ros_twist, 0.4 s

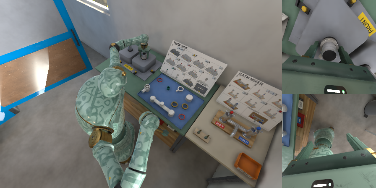R 366 -189 292, 0 0 -100, 0 -100 0, 110. L 269 686 122, 0 0 -100, -98 20 0, 66. Base. Camera 367 -426 1067, -8 56 -83, 100 10 -3

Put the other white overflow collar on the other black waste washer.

right_twist: {linear: {x: 0.000, y: 0.000, z: 0.000}, angular: {x: 0.00, y: 0.00, z: 0.00}}
right_gripper: {position: 0.110}
left_twist: {linear: {x: 0.004, y: -0.004, z: 0.107}, angular: {x: 0.00, y: 0.00, z: 0.00}}
left_gripper: {position: 0.066}
cmd_vel: {linear: {x: 0.000, y: 0.000}, angular: {z: 0.000}}
